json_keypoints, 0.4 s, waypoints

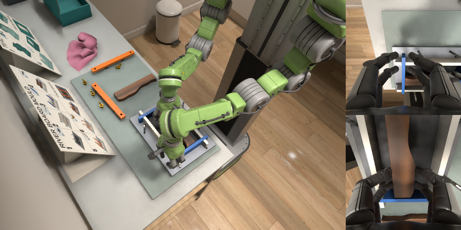R 429 -33 888, 0 3 -100, 100 -2 0, 45, tips 18 -30 146, 18 31 146, -18 30 146, -18 -30 146. L 550 130 946, 0 0 -100, -4 -100 0, 20, tips 19 18 147, 18 -18 147, -18 -18 146, -18 17 146. Base. Camera 794 357 1789, -37 -37 -85, -78 62 7
{"right": {"points": [429.8, -37.0, 1007.7, 396.8, -32.5, 887.9, 461.8, -33.6, 887.6], "thumb": [18.5, -30.0, 146.2], "index": [18.4, 30.9, 146.3], "middle": [-18.4, 30.2, 146.1], "ring": [-18.4, -30.2, 146.0]}, "left": {"points": [550.0, 129.5, 1066.5, 548.7, 109.6, 946.5, 550.5, 149.7, 946.5], "thumb": [18.6, 17.8, 146.7], "index": [18.4, -18.3, 146.6], "middle": [-18.4, -18.0, 146.5], "ring": [-18.4, 17.3, 146.2]}, "base": [0.0, 0.0, 0.000]}

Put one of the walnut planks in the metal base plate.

{"right": {"points": [429.9, -33.8, 997.6, 404.1, -31.5, 877.8, 454.1, -32.3, 877.4], "thumb": [18.5, -11.8, 140.5], "index": [18.4, 4.0, 137.6], "middle": [-18.4, 4.2, 137.5], "ring": [-18.4, -3.9, 137.4]}, "left": {"points": [550.0, 129.4, 1066.4, 548.8, 109.8, 946.4, 550.5, 149.6, 946.5], "thumb": [18.6, 17.7, 146.0], "index": [18.4, -18.2, 146.6], "middle": [-18.4, -17.7, 146.4], "ring": [-18.4, 17.6, 146.3]}}
